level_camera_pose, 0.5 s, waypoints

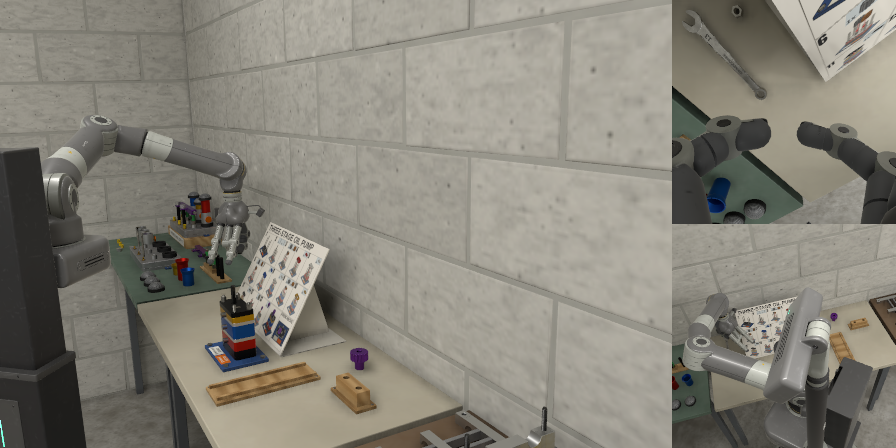R -335 482 1866, 1 100 0, -27 0 -96, 21, tips 0 -23 158, 30 123 158, 0 21 160, -30 123 158. Base. Camera 645, -1 21 98, 100 3 0
R416620717501600500473500404021t500500500i500500500m500500500r500500500 B500500500

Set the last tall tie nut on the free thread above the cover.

R415637740501600499473499404021i500502498r500502498
